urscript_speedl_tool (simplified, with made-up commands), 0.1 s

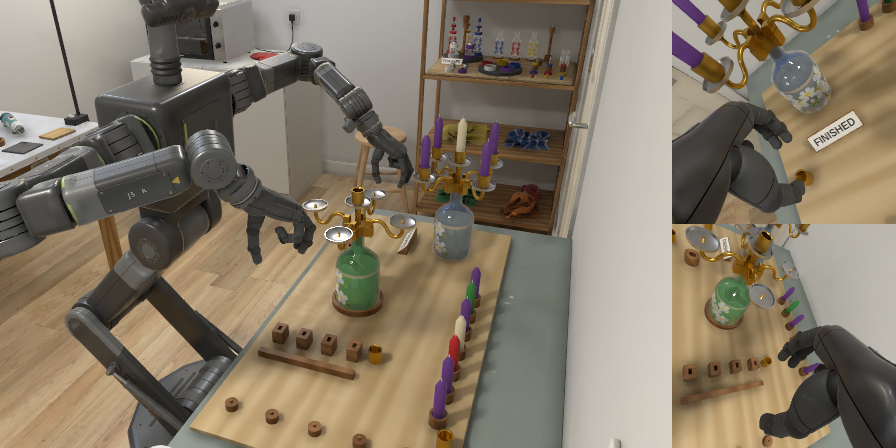R -107 517 859, 0 100 -1, 87 1 49, 64, tips 15 7 125, 24 86 126, 6 86 126, -10 41 66, -21 39 60. L 133 642 1420, -1 100 -1, -94 -1 35, 46, tips 15 -16 124, 23 -77 126, 7 -77 125, -10 -40 66, -22 -39 60. Base. Camera 1571, -1 48 88, 100 2 0

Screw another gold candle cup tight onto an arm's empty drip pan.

right: speedl(in_tool([0.000, 0.000, 0.000, 0.00, 0.00, 0.00]), a=5)
right: rq_move(83)
right: set_thumb([0.000, 0.000, 0.000])
right: set_index([0.000, 0.000, 0.000])
right: set_middle([0.000, 0.000, 0.000])
right: set_ring([0.000, 0.000, 0.000])
right: set_little([0.000, 0.000, 0.000])
left: speedl(in_tool([-0.095, -0.070, 0.207, 0.02, 0.03, -1.64]), a=5)
left: rq_move(134)
left: set_thumb([0.000, 0.000, 0.000])
left: set_index([0.000, 0.000, 0.000])
left: set_middle([0.000, 0.000, 0.000])
left: set_ring([0.000, 0.000, 0.000])
left: set_little([0.000, 0.000, 0.000])
set_base([0.000, 0.000, 0.00])
